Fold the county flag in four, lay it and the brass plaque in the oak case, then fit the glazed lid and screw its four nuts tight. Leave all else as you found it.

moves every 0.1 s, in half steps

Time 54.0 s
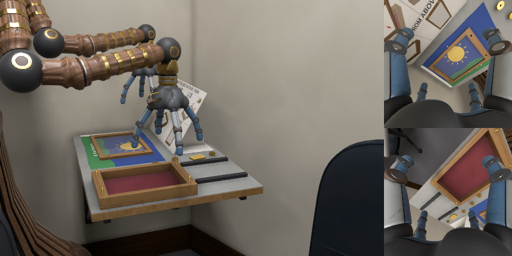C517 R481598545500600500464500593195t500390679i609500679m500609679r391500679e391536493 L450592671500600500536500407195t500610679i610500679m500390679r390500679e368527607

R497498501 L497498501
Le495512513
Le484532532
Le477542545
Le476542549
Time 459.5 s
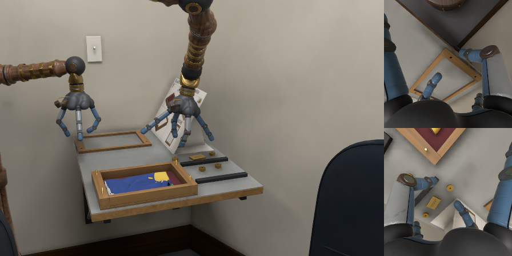C517 R485622617481598493465500594064t500453678i646500657m500536666r354500657e500487540 L379625648500600500404500471064t500548678i645500658m500465666r354500657e275559638

R470528511500500500500t500511488e494530521 L469516576502494499500t500489490m500504497
R472528511t500509490m500499500e493530525 L468516574500494500500t500489488m500503499
R472528511t500506499i498500502m500493496r503500502e491540513 L473514563500494500500t500490493m500501499
R474526510t500498502i500499500m500500499r500501500e489550499 L479510548502494499500t500495499i498500502m500507496r502500501
R483516505t500500498r499500500e491538499 L489504524t500504503i501500500m500501500r500499500
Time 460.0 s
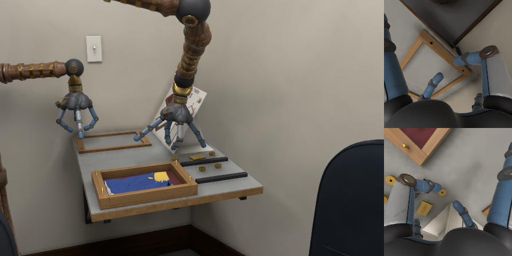C517 R478630620481598493465500594046t500466669i646500658m500531662r356500659e498496542 L372629667500600500406500466042t500531665i645500658m500470662r355500658e270556641

Rt500502495m500499499r499500499 Lt500501498r499500499
Rt500505497i497500502m500492496r505500505 L498498499t500498496
Rt500500499i501501499m500501500r500500501 Lt500495496
R493498498t500499499i503501497r499500499 Lt500497497i499500501m500506497r502500502
R476500491t500498499i505500496 Lt500499499i501500499m500499500r501500500
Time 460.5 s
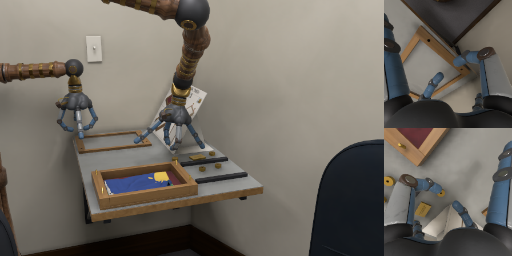C517 R478631620481598493465500594043t500467665i641500662m500530661r355500659e497498542 L372629668500600500406500465040t500531663i645500659m500471663r354500657e270556641

R457504484t500500498i505500496r498500498
R450506480t500500499r497500497 Lt500500501m500497502
R448506480i501500499r497500497 Li502500498r495500496
R450506480i501500499r495500496 Lr495500496
R450506480i502500498e499506502
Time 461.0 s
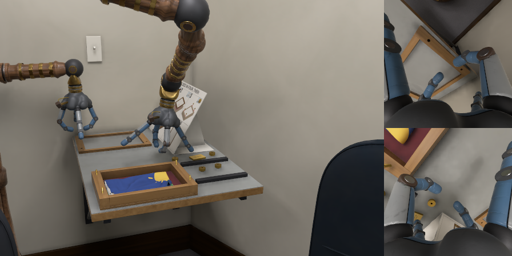C517 R465633616481598493465500594048t500466663i644500659m500534662r357500661e497499540 L372629668500600500406500465040t500530663i644500659m500470663r357500660e270556641

R450506480r496500496e499504504
R449506482r499500499
R448506480
R452506481
R464508486
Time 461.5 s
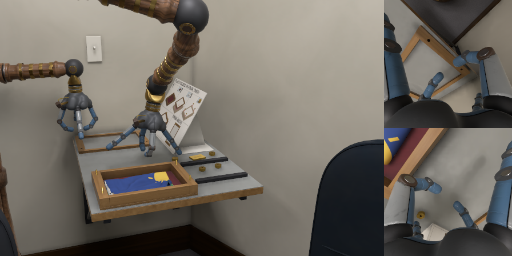C517 R452635611481598493465500594048t500466663i644500659m500534662r354500657e497501540 L372629668500600500406500465040t500530663i644500659m500470663r354500658e270556641

R474510491
R486512494
R494514495e492526494
R496514499e490534486
R488512502e489534491
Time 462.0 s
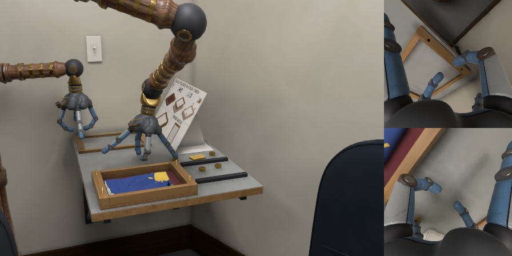C517 R449638610482598494465500594048t500466663i644500659m500534662r353500656e495507538 L372629668500600500406500465040t500530663i644500659m500470663r354500658e270556641

R469508507e490530507
R452504515499500502500r504501503
R443502519r506501505
R443500519r505501505
R443498517r500500501
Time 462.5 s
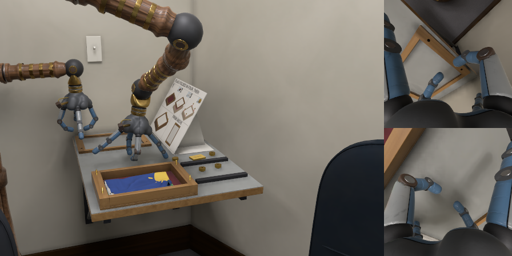C517 R438640614482598493465500594048t500466663i644500659m500534662r355500658e492513542 L372629668500600500406500465040t500530663i644500659m500470663r354500658e270556641

R442498516
R444498515
R448496516r499500499e489514533
R467486510
R487476504
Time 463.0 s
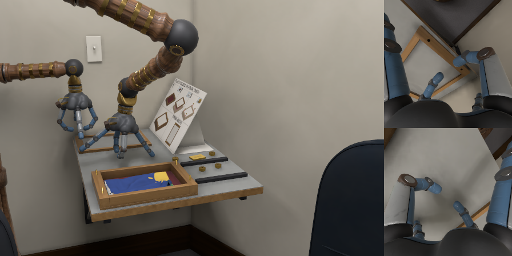C517 R424639618482598493465500594048t500466663i644500659m500534662r356500659e490517550 L372629668500600500406500465040t500530663i644500659m500470663r354500658e270556641

R501472498 L498498499
R514472492
R538474482
R561476473
R581478469
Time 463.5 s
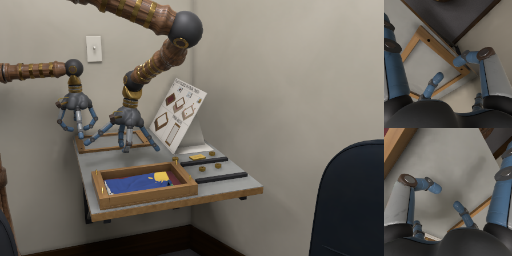C517 R432632615482598493465500594048t500466663i644500659m500534662r356500659e493510543 L372629668500600500406500465040t500530663i644500659m500470663r354500658e270556641

R592480472e518454457
R598490491e513462475
R599502510e506480494
R597508523e502494506
R592510526e500500513
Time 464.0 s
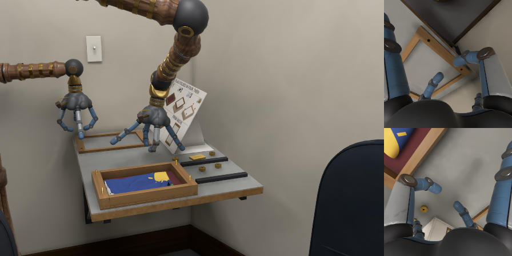C517 R459631614481598493465500594048t500466663i644500659m500534662r356500659e496502536 L372629668500600500406500465040t500530663i644500659m500470663r354500658e270556641

R575508521
R555506515
R528502508
hold
hold
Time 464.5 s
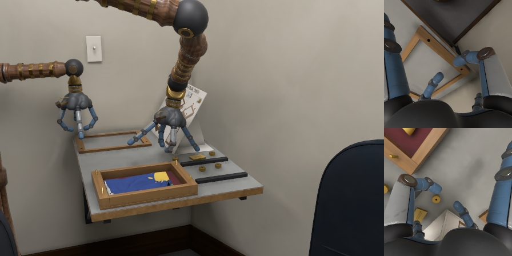C517 R472633618481598493465500594048t500466663i644500659m500534662r356500659e496503538 L372629668500600500406500465040t500530663i644500659m500470663r354500658e270556641

hold
R476498491
R455498482
R446498479
R444496480e500500500
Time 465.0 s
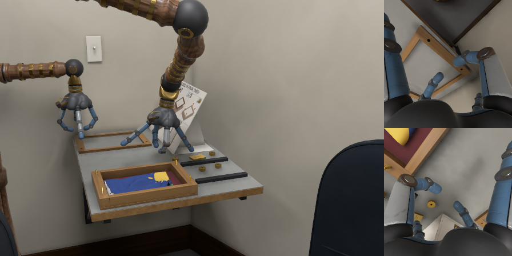C517 R465633615482598493465500594048t500466663i644500659m500534662r356500659e496503536 L372629668500600500406500465040t500530663i644500659m500470663r354500658e270556641

R444498480
R446500481
R453506483
R462512484
R473516487
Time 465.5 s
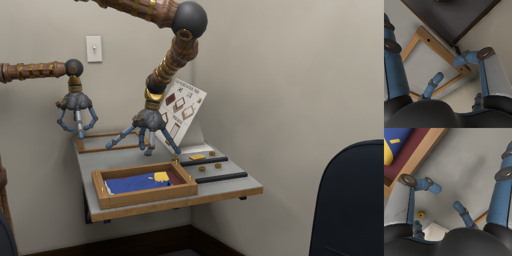C517 R452634611482598493465500594048t500466663i644500659m500534662r356500659e496505535 L372629668500600500406500465040t500530663i644500659m500470663r354500658e270556641

R483516493
R491514497
R496514499
R498514499
R498512499r498500498
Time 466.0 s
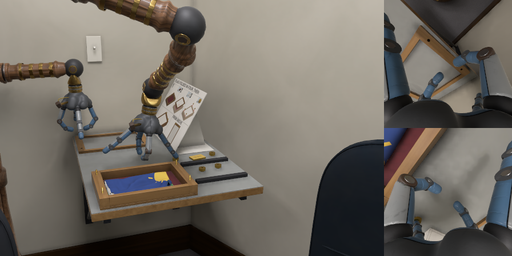C517 R450638610482598494465500594048t500466663i644500659m500534662r354500658e494509536 L372629668500600500406500465040t500530663i644500659m500470663r354500658e270556641

R499510498
Rr498500498
Rr499500499
R497504497497500505500
Rr499500499
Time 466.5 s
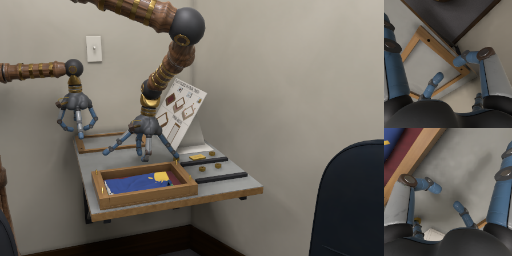C517 R450639610484599494465500594048t500466663i644500659m500534662r353500656e494509536 L372629668500600500406500465040t500530663i644500659m500470663r354500658e270556641

Rr499500499
hold
R494502500r499500499
R488504502496500507500
R484504503r500500499
R482504503497500509500
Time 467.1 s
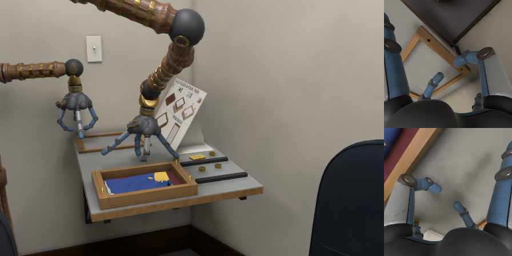C517 R448640611483598493466500594048t500466663i644500659m500534662r349498652e494510537 L372629668500600500406500465040t500530663i644500659m500470663r354500658e270556641

R480504502r503502502e496508516
R474504504r505503504
R464504507r505503504
R457504509r505502504
R459502508
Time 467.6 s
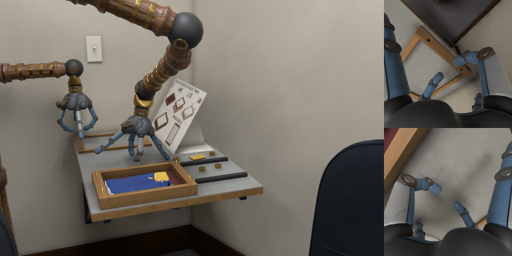C517 R440640613481598493466500594048t500466663i644500659m500534662r357501660e493512541 L372629668500600500406500465040t500530663i644500659m500470663r354500658e270556641

R459498508r498499499
R457498509r498499498
R457498511r498499498
R460498512r499500498
R460500512
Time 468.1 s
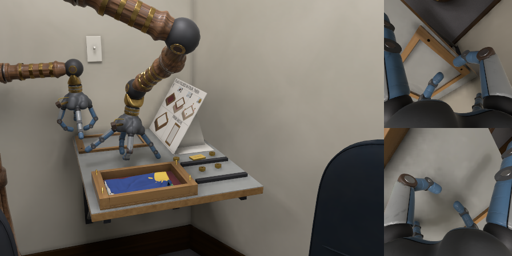C517 R430640616480598492466500594048t500466663i644500659m500534662r354500657e491516546 L372629668500600500406500465040t500530663i644500659m500470663r354500658e270556641

R459498510e492510528
R463498509r501500501
R476498505
hold
Rr500500501
